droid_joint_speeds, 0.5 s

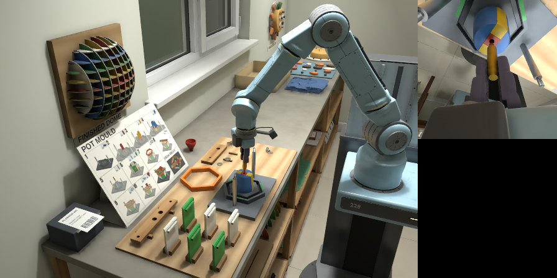R joints 60 29 -12 117 -1 41 -44, 217 -412 163, -1 1 -100, -71 -71 0, 13. Torso joints 534. Base. Camera 1232 -65 784, -80 -38 -45, -42 91 -2

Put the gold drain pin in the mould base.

[0.01, 0.02, 0.01, 0.01, 0.02, -0.04, 0.00, 1.00, 0.000, 0.000, 0.000, 0.000]
